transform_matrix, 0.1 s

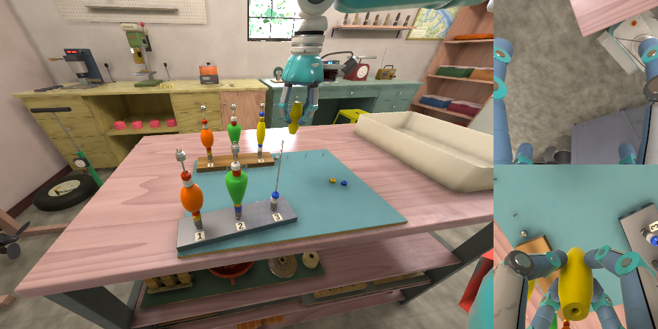R 425 -352 209, 0 0 -100, -2 100 0, 24, tips 0 -19 123, 19 0 123, 0 18 123, -18 0 123. L 476 258 404, 0 0 -100, 0 -100 0, 126, tips 0 73 123, 73 0 123, 0 -73 123, -73 0 123. Base. Head -32 34. Camera 151 -46 340, 70 -43 -57, -52 -85 0
right matrix: -1.000 -0.018 0.000 0.425 -0.018 1.000 -0.004 -0.352 0.001 -0.004 -1.000 0.209; gripper: 0.024; thumb: 0.000 -0.019 0.123; index: 0.019 0.000 0.123; middle: 0.000 0.018 0.123; ring: -0.018 0.000 0.123
left matrix: 1.000 0.003 -0.004 0.476 0.003 -1.000 0.001 0.258 -0.004 -0.001 -1.000 0.404; gripper: 0.126; thumb: 0.000 0.073 0.123; index: 0.073 0.000 0.123; middle: 0.000 -0.073 0.123; ring: -0.073 0.000 0.123
base: 0.000 0.000 0.000
head: -0.551 0.601

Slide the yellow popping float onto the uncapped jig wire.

right matrix: -1.000 -0.019 -0.006 0.396 -0.019 1.000 -0.001 -0.311 0.006 -0.001 -1.000 0.235; gripper: 0.009; thumb: 0.000 -0.015 0.122; index: 0.013 0.000 0.121; middle: 0.000 0.012 0.120; ring: -0.011 0.000 0.121
left matrix: 1.000 0.003 -0.004 0.476 0.003 -1.000 0.000 0.258 -0.004 0.000 -1.000 0.403
head: -0.549 0.601
